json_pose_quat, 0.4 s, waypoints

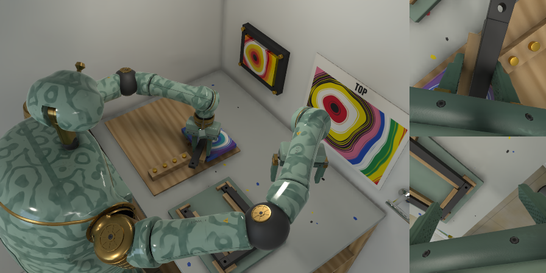R 557 -299 252, -1 -1 -100, 78 -62 -1, 110. L 490 52 81, -16 -11 -98, -60 80 1, 39. Base. Camera -23 -673 1118, 40 55 -74, 81 -59 0
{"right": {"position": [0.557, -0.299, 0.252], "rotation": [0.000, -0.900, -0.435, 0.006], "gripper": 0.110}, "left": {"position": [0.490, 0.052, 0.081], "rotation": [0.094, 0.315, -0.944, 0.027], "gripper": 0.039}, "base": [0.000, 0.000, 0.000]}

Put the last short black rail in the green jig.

{"right": {"rotation": [0.001, -0.900, -0.436, 0.007]}, "left": {"position": [0.426, -0.078, 0.080], "rotation": [0.098, 0.097, -0.990, 0.008], "gripper": 0.029}}
